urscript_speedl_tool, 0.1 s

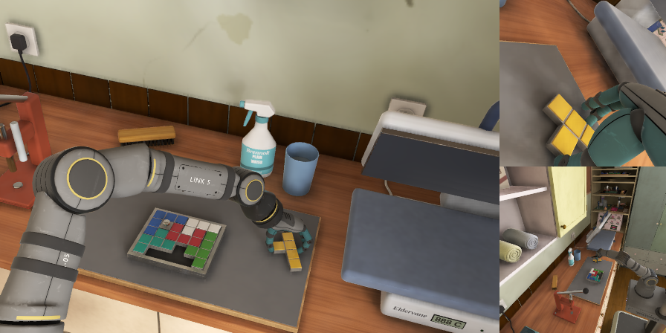R 135 767 693, 0 100 0, 99 0 16, 55, tips 13 11 104, 18 87 105, 4 69 105. Base. Camera 1656, 5 62 78, 100 -8 0

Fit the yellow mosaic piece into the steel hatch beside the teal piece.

speedl(in_tool([0.000, 0.000, 0.000, 0.00, 0.00, 0.00]), a=5)
rq_move(131)
set_thumb([0.001, 0.038, -0.005])
set_index([0.000, -0.036, 0.010])
set_middle([0.000, 0.018, 0.001])
set_base([0.000, 0.000, 0.00])
